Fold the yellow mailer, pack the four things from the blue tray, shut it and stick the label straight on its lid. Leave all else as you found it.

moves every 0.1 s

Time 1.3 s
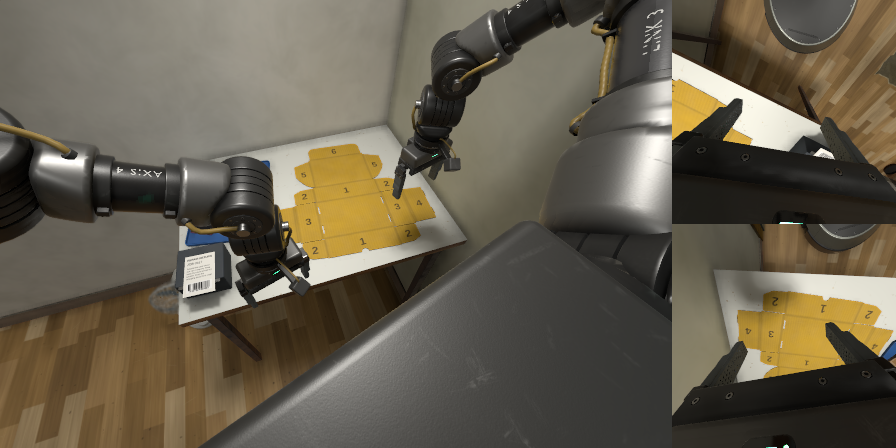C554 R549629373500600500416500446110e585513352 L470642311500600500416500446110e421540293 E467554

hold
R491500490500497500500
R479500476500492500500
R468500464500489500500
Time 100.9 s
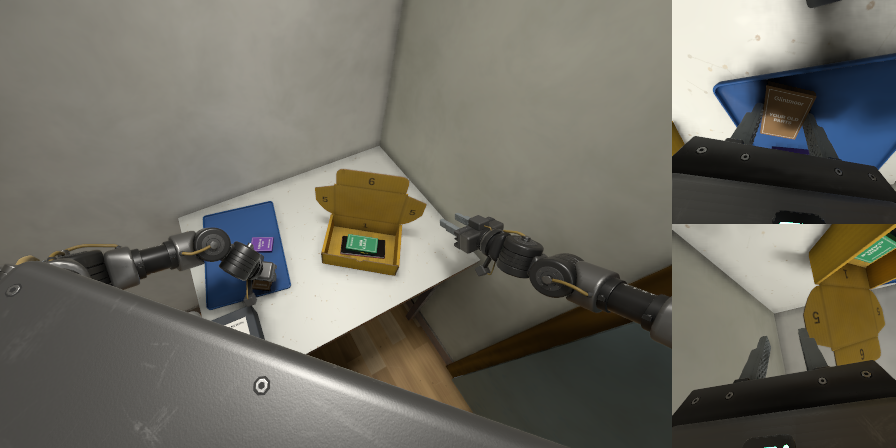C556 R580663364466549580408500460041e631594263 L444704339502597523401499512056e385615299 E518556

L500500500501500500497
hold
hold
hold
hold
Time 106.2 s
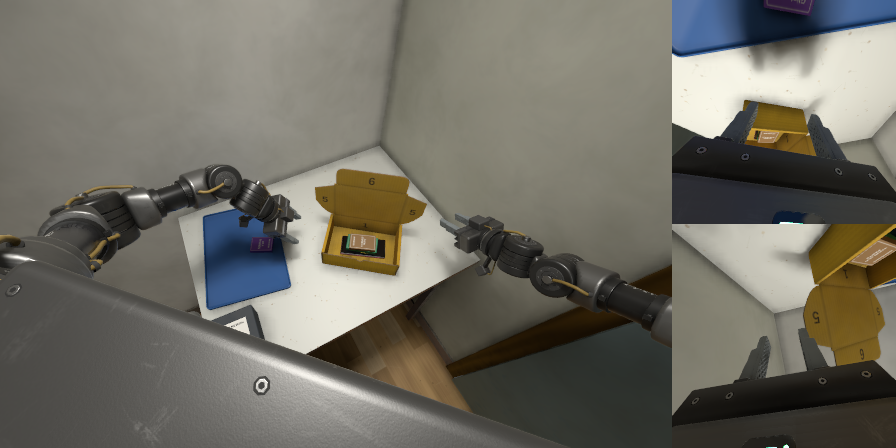C556 R580662364466549580408500460041e631594263 L468683369543589515504482598070e394603321 E518556

L448515499492497497500
L449516498491497498500
L449516497490497498500
L448515498490498497500
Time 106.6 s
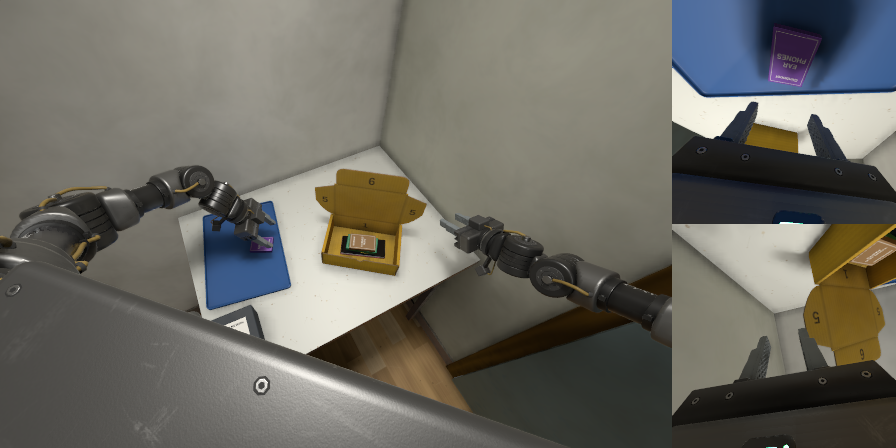C556 R580663364466549580408500460041e631594263 L447689368545589505500495600070e387600318 E518556

L459512498492498498500
L479506499
hold
hold
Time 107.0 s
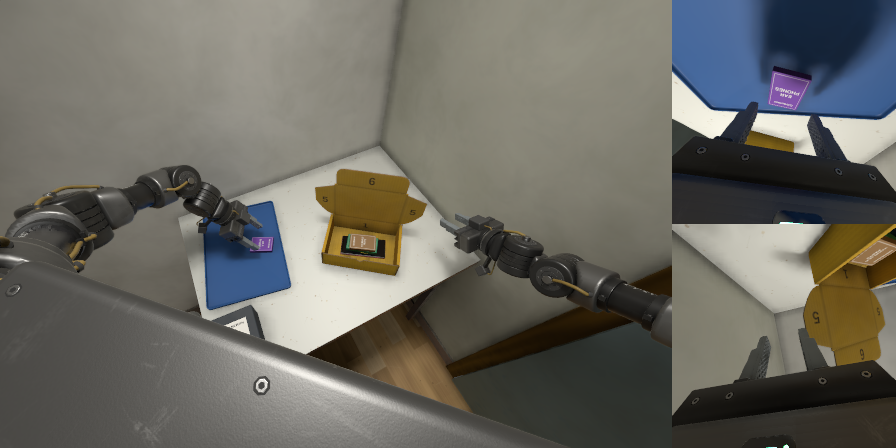C556 R580663364466549580408500460041e632594263 L439692367546589501498500600070e386599318 E518556

hold
hold
hold
L500507500
L500514500500501500500
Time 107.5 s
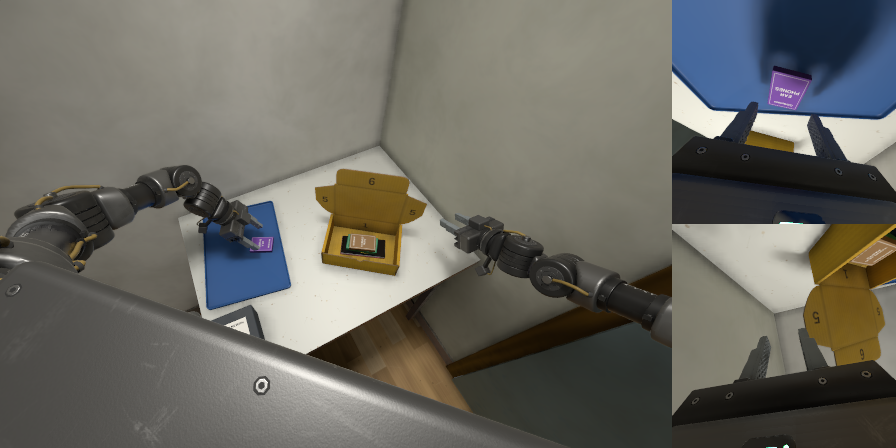C556 R580662364466549580408500460041e632594263 L439692368546589501498500600070e386599318 E518556

L499519500
L499518500500501500500
L499518500
L500517500
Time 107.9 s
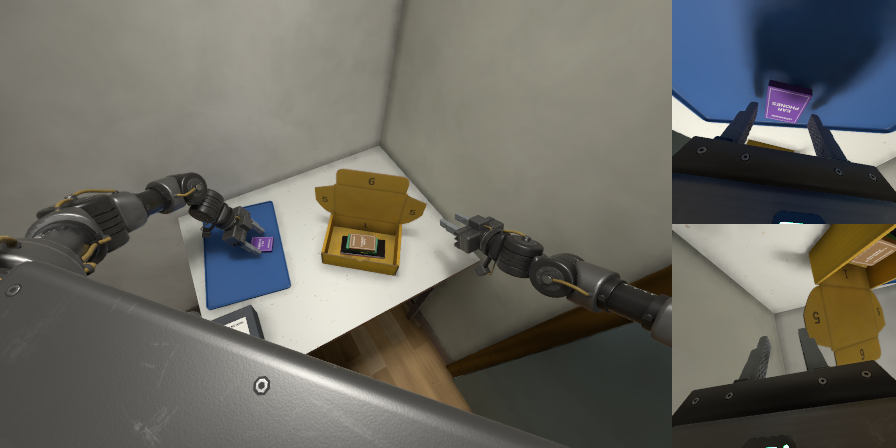C556 R580663364466549580408500460041e631594263 L438700368547588500500500600070e391603319 E518556

L500512500
hold
hold
L500499500500500500497
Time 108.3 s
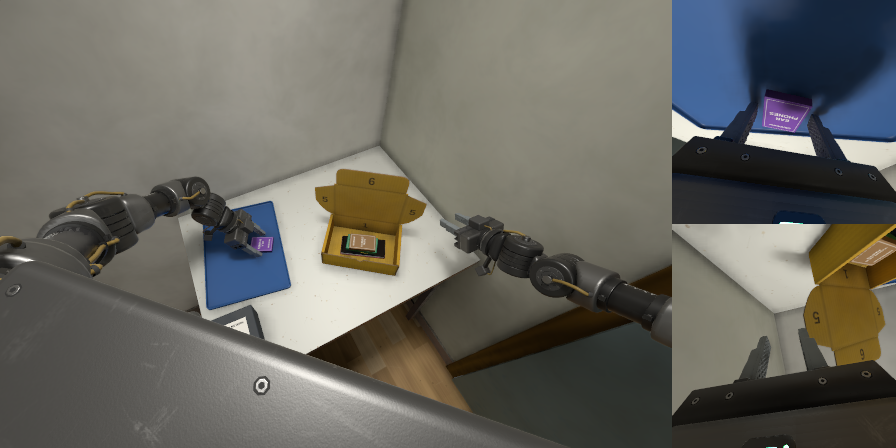C556 R580663364466549580408500460041e631594263 L438703368547589500500500600070e393604320 E518556

hold
L500500500500500500497
hold
L500500499500500500497
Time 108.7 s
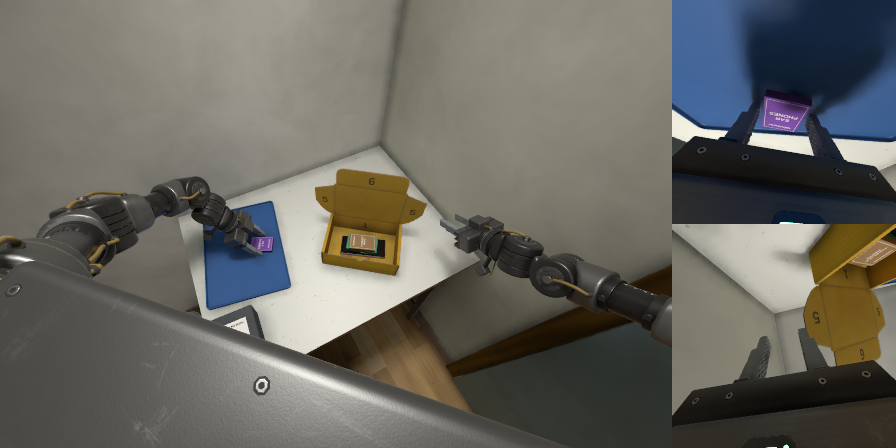C556 R580663364466549580408500460041e631594263 L438703368547589500500500600065e393604320 E518556

hold
L500500500500500500497
hold
L500500500500500500497
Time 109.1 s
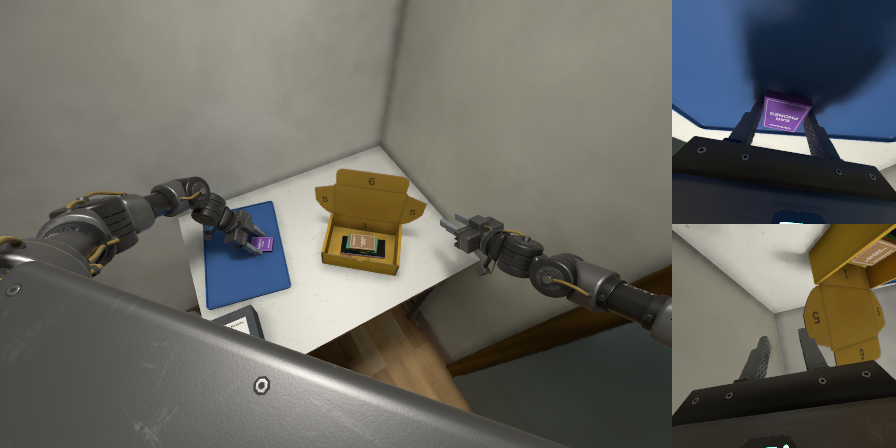C556 R580662364466549580408500460041e631594263 L438703368547589500500500600059e393604320 E518556

hold
L500499500500500500497
L500499500
L500500500500500500497
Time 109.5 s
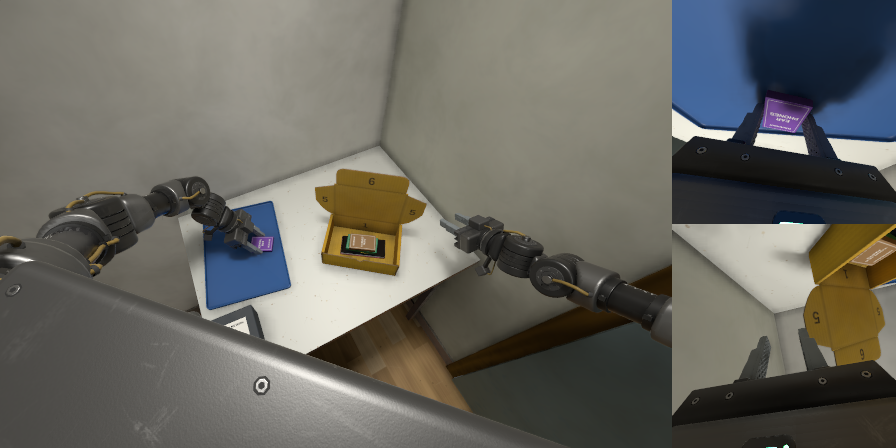C556 R580663364466549580408500460041e631594263 L438703368547589500500500600054e393604320 E518556

hold
hold
hold
L502478500501500500500
L506458500
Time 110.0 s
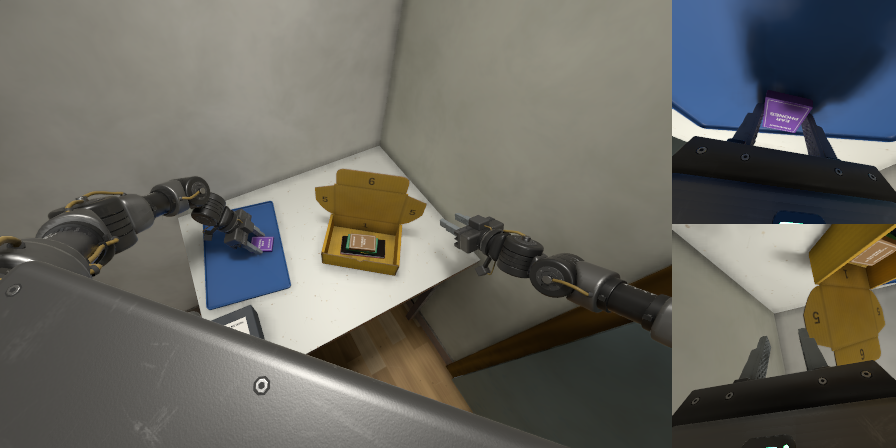C556 R580663364466549580408500460041e631594263 L439701367547589500500500600053e392603319 E518556

L520454501504501499500
L538467501506503498500e492492500
L551478502508503498500
L556484503508503498500
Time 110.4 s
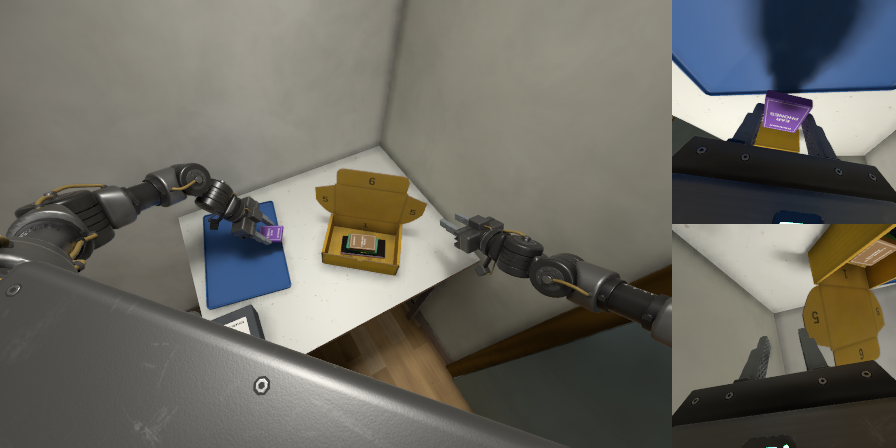C556 R580662364466549580408500460041e632594264 L452686368548588506502492600053e387599319 E518556

L556487502508503497500
L555487502508503497500
L554491500504503498500
L556496499500503500500
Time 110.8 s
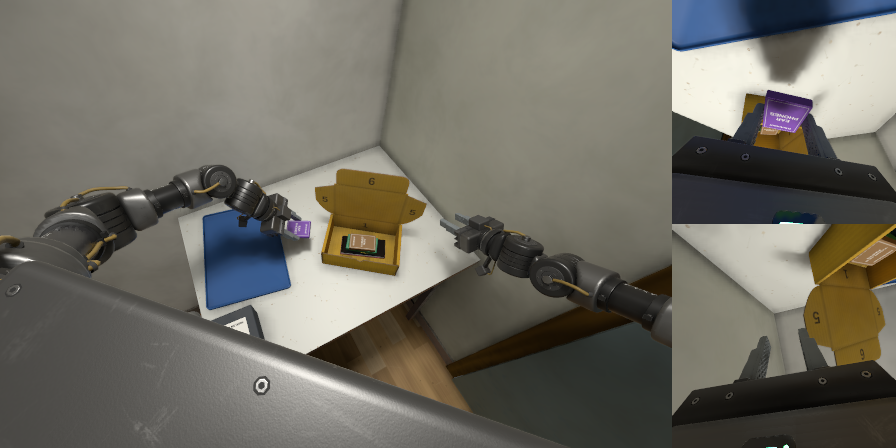C556 R580662364466549580408500460041e632594263 L474681369551585512506483598053e395604321 E518556

L557500498496502501500
L557502498495502502500
L556503497494502502500
L555503497494502502500
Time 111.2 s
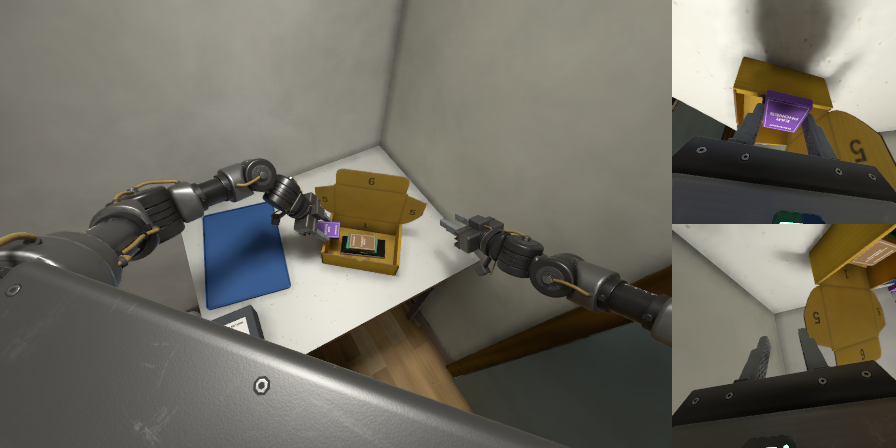C556 R580663364466549580408500460041e631594263 L496682367550587504509490599053e414607328 E518556

L554503497493502502500
L553505497494502503500
L543516498495501502500
L531529498496501502500
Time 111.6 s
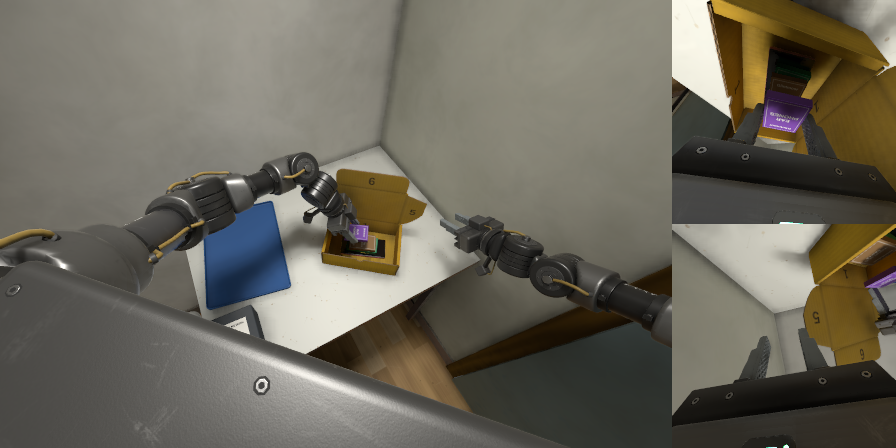C556 R580662364466549580408500460041e631594263 L517685366547588496512498599053e438606333 E518556

L516531498
L505523499500500500510
L498512500
hold
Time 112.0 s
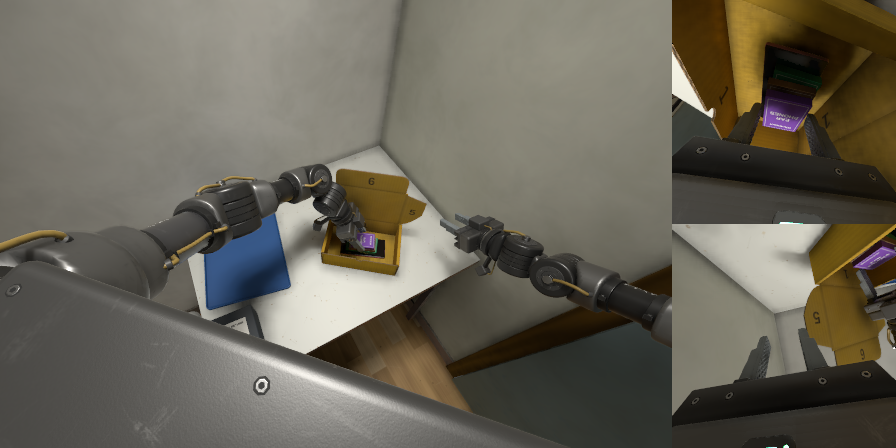C556 R580662364466549580408500460041e631594263 L521695366546588494513500599063e449607331 E518556

hold
hold
hold
L500478500
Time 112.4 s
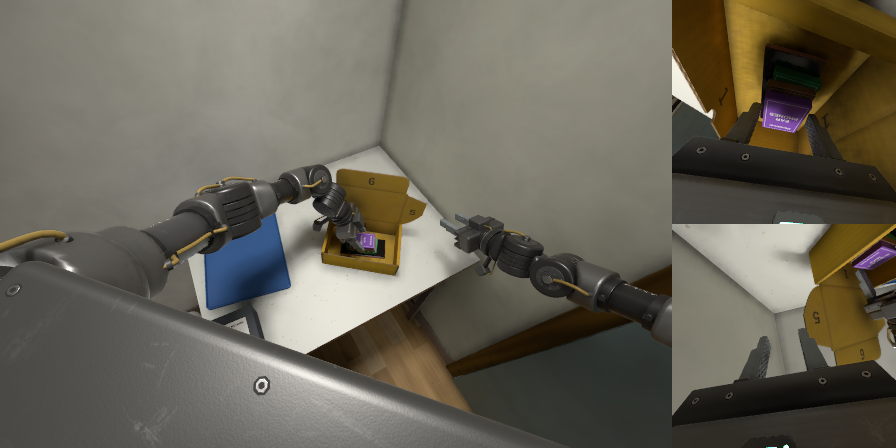C556 R580662364466549580408500460041e631594263 L521695366546588494512500599063e449608331 E518556

R497500500 L499459500500499500481
R485499502 L491461500502493498500
R471499505 L482480498503486496500
R464500506 L476492497503482495500e450516483
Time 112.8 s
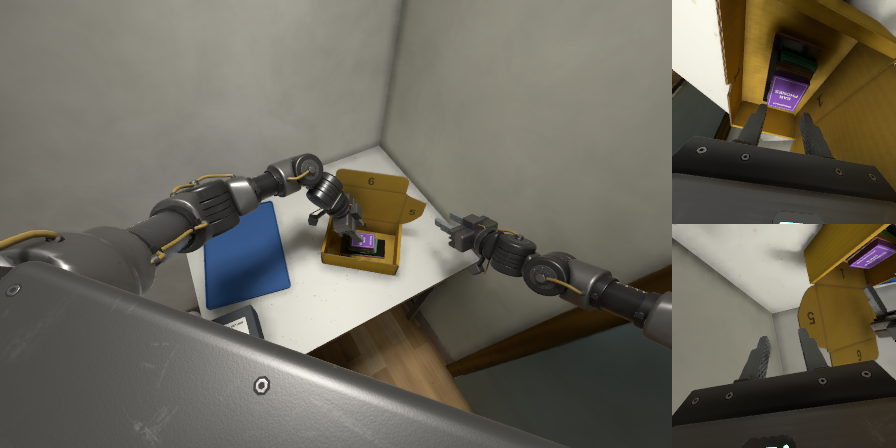C556 R574662365466549580408500460041e629595265 L518683366548588500503498600044e435609331 E518556

R464500506 L475493498504482494500
R477500504 L475493498504482494500
L476494497504482495500
L476493497504482495500
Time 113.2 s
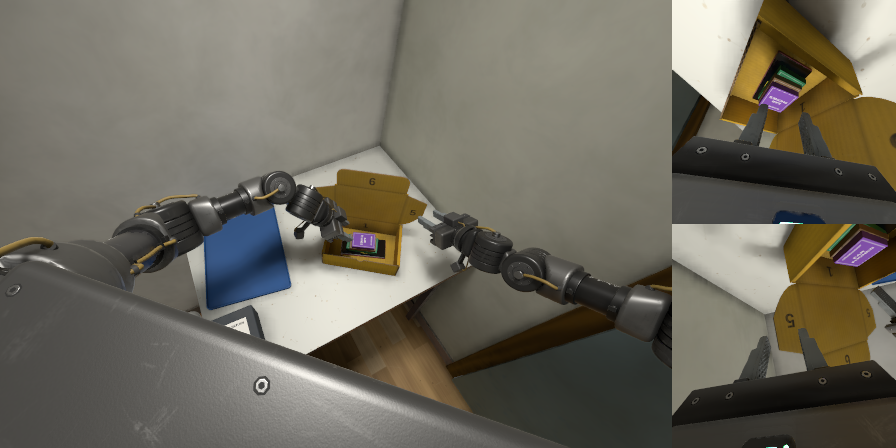C556 R565663367466550580408500460041e625598268 L508680365552583518478493597044e418614323 E518556

L476493497504482495500
L475493499504482494500
L475493500504482494500
L474490505504483493500
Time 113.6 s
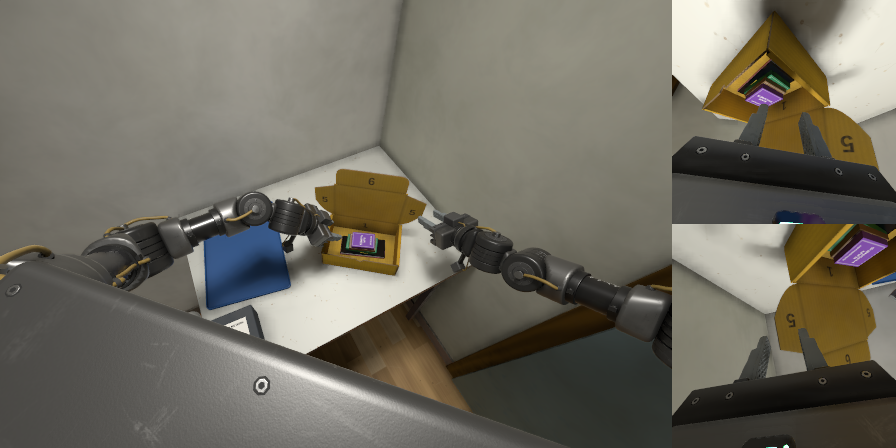C556 R565663367466549580408500460041e625598269 L498677364552578535454491588044e404618313 E518556

L474485512504483491500
L475479525505487489500
L476475536505490487500
L476472543505491486500
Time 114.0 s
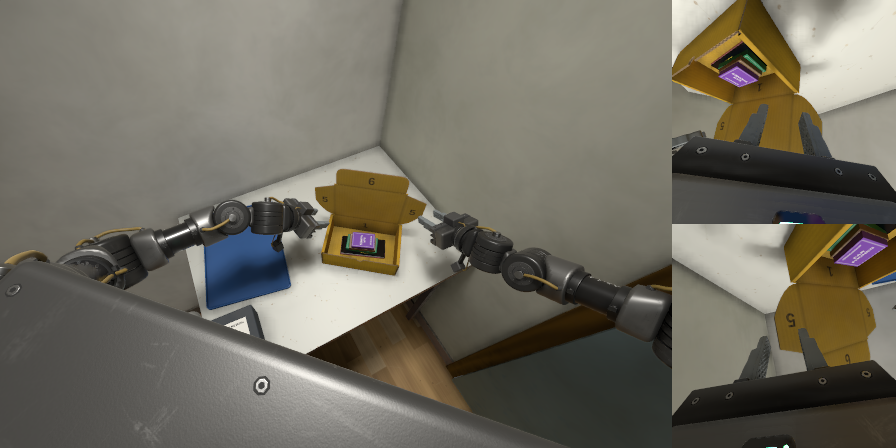C556 R565663367466549580408500460041e625598269 L488669374554568550436494577044e394617307 E518556

L478473541505493486500
L486482527504496491500e491493501
L494492510502498496500e496496502
hold
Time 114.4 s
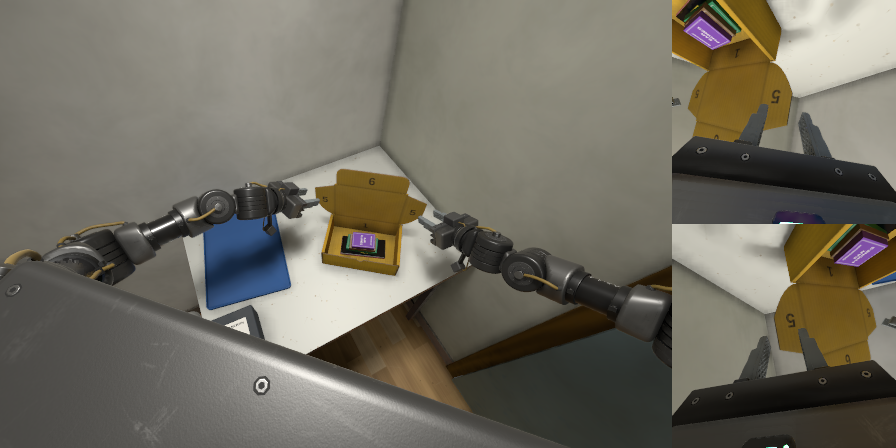C556 R565663367466549580408500460041e625598268 L482662385559558557431500572044e391614307 E518556

L501500499
hold
hold
hold
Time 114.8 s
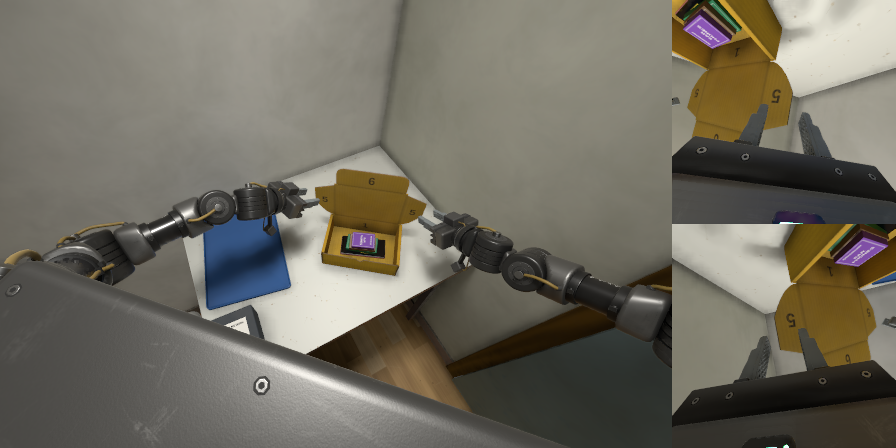C556 R565663367466549580408500460041e625598269 L482662385559558557430500572044e390614307 E518556

L501501499
hold
hold
hold
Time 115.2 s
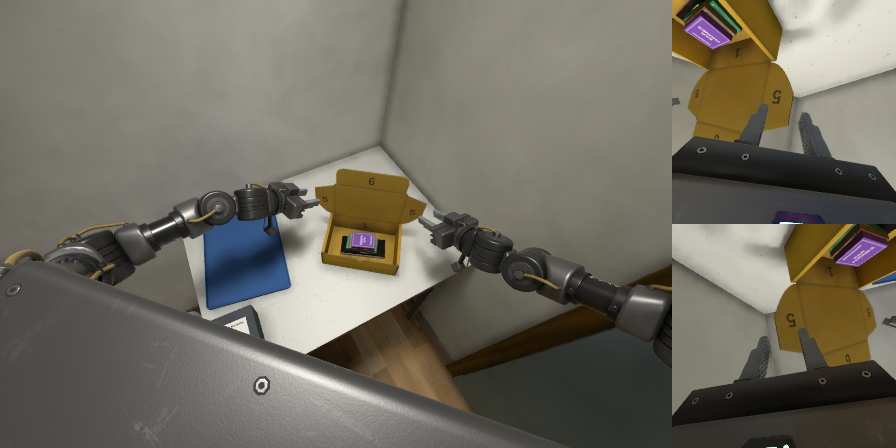C556 R565663367466549580408500460041e625598269 L482662384559558557430500572044e390614307 E518556

R495504508500500500504 L506505505
R490509516 L513511510
R487512521 L518515514
R488512520500500500486 L517514513500499500486
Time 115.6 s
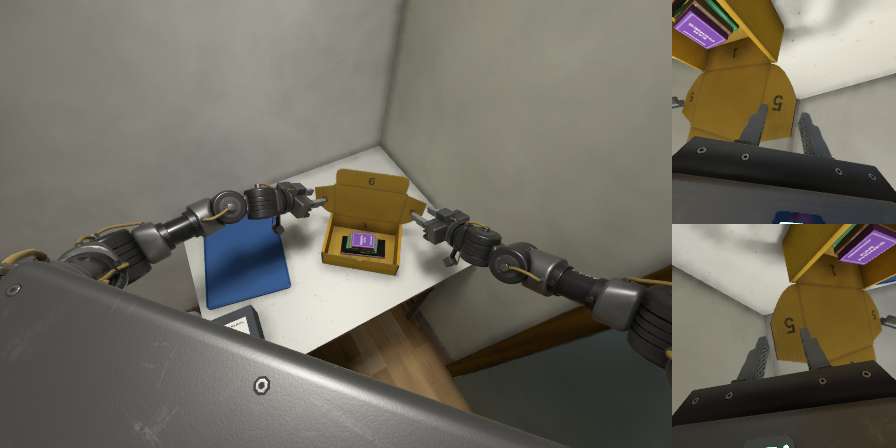C556 R562666373466549580408500460045e619600272 L487666388559558557431500572044e396616309 E518556

R489508510500503500500e484505510 L513508505500496500500
R490503498500507500478 L508502495500493500480
R492499489500511500500 L504499487500489500500
R488499485500513501484 L505499482500487500490
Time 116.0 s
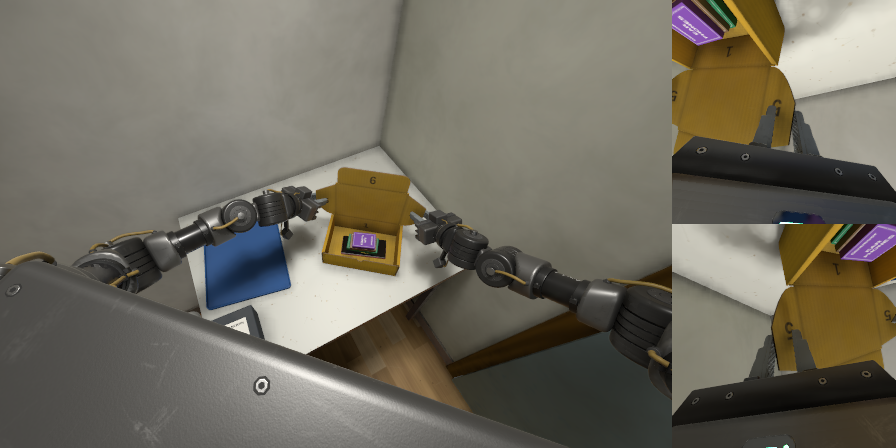C556 R559668373475549583404500471017e616603274 L489668387551558564422500563017e400620307 E518556

R487499487500515500500 L507499483500486500500
R489501489500515500485 L506501486500485500485
R489501490500515500500 L507501487500484500500
R492501491500517500500 L505501488500483500500
